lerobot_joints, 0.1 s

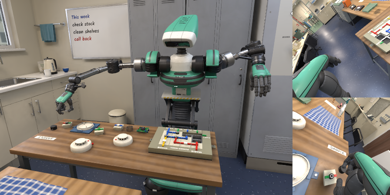R joints 78 89 -79 69 97 -42 -5, 493 -664 885, 3 -1 -100, 96 -28 3, 18, tips 17 24 106, 17 70 108, 6 44 75, -10 40 66, -21 39 60. L joints 67 123 -48 133 99 -53 20, 372 402 1035, 0 1 -100, -100 1 0, 96, tips 15 12 123, 21 -106 124, 4 -106 125, -13 -107 122, -28 -104 102. Torso joints 221. Base. Camera 1414 121 1287, -92 -26 -28, -26 96 -3
{"right_j1.pos": 77.9, "right_j2.pos": 88.5, "right_j3.pos": -79.4, "right_j4.pos": 69.2, "right_j5.pos": 96.9, "right_j6.pos": -41.6, "right_j7.pos": -5.4, "right_grip.pos": 19, "right_thumb_x.pos": 17.2, "right_thumb_y.pos": 23.8, "right_thumb_z.pos": 106.2, "right_index_x.pos": 17.0, "right_index_y.pos": 70.1, "right_index_z.pos": 107.8, "right_middle_x.pos": 6.2, "right_middle_y.pos": 43.5, "right_middle_z.pos": 74.6, "right_ring_x.pos": -9.7, "right_ring_y.pos": 40.2, "right_ring_z.pos": 65.9, "right_little_x.pos": -20.9, "right_little_y.pos": 38.9, "right_little_z.pos": 59.9, "left_j1.pos": 66.5, "left_j2.pos": 122.7, "left_j3.pos": -48.2, "left_j4.pos": 132.7, "left_j5.pos": 99.3, "left_j6.pos": -53.2, "left_j7.pos": 19.7, "left_grip.pos": 100, "left_thumb_x.pos": 15.1, "left_thumb_y.pos": 12.0, "left_thumb_z.pos": 123.1, "left_index_x.pos": 21.1, "left_index_y.pos": -105.7, "left_index_z.pos": 124.2, "left_middle_x.pos": 4.0, "left_middle_y.pos": -106.2, "left_middle_z.pos": 125.3, "left_ring_x.pos": -12.5, "left_ring_y.pos": -106.9, "left_ring_z.pos": 121.5, "left_little_x.pos": -28.1, "left_little_y.pos": -104.4, "left_little_z.pos": 102.2, "t1.pos": 220.6, "forward.pos": 0.0, "left.pos": 0.0, "turn_left.pos": 0.0}

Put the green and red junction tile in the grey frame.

{"right_j1.pos": 78.0, "right_j2.pos": 88.9, "right_j3.pos": -79.3, "right_j4.pos": 69.8, "right_j5.pos": 96.5, "right_j6.pos": -41.8, "right_j7.pos": -5.0, "right_grip.pos": 19, "right_thumb_x.pos": 17.2, "right_thumb_y.pos": 23.7, "right_thumb_z.pos": 106.2, "right_index_x.pos": 17.1, "right_index_y.pos": 69.6, "right_index_z.pos": 108.2, "right_middle_x.pos": 6.1, "right_middle_y.pos": 43.5, "right_middle_z.pos": 74.7, "right_ring_x.pos": -9.9, "right_ring_y.pos": 41.0, "right_ring_z.pos": 66.3, "right_little_x.pos": -20.7, "right_little_y.pos": 38.9, "right_little_z.pos": 59.9, "left_j1.pos": 66.9, "left_j2.pos": 123.2, "left_j3.pos": -48.6, "left_j4.pos": 132.8, "left_j5.pos": 99.7, "left_j6.pos": -52.9, "left_j7.pos": 19.2, "left_grip.pos": 100, "left_thumb_x.pos": 15.1, "left_thumb_y.pos": 12.0, "left_thumb_z.pos": 123.1, "left_index_x.pos": 21.1, "left_index_y.pos": -105.7, "left_index_z.pos": 124.2, "left_middle_x.pos": 4.0, "left_middle_y.pos": -106.2, "left_middle_z.pos": 125.3, "left_ring_x.pos": -12.5, "left_ring_y.pos": -106.9, "left_ring_z.pos": 121.5, "left_little_x.pos": -28.1, "left_little_y.pos": -104.4, "left_little_z.pos": 102.2, "t1.pos": 220.5, "forward.pos": 1.0, "left.pos": -0.8, "turn_left.pos": 0.1}
